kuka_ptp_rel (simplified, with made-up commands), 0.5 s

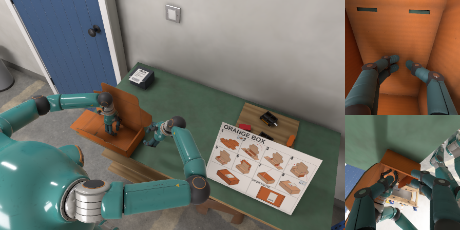R joints 61 70 -54 101 -67 61 5, 454 -170 137, -3 63 -78, -89 -37 -26, 36, tips 0 -27 145, 12 26 146, -12 26 146. L joints 67 31 -57 84 -114 89 58, 472 53 20, -5 -8 -99, 100 -3 -5, 13, tips 0 15 145, 12 -15 147, -12 -15 147. Torso joints 466. Base. Camera -98 -562 1161, 56 27 -79, 44 -90 1

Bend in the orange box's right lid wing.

R: PTP_REL {A1 -1.65, A2 -7.54, A3 2.06, A4 -15.22, A5 13.56, A6 -1.81, A7 8.92}
R: GRIP(35.7)
L: PTP_REL {A1 -0.07, A2 0.06, A3 0.01, A4 0.05, A5 0.01, A6 -0.04, A7 -0.02}
L: GRIP(18.7)
L: SET_thumb({thumb_x 0.0, thumb_y 0.7, thumb_z 1.0})
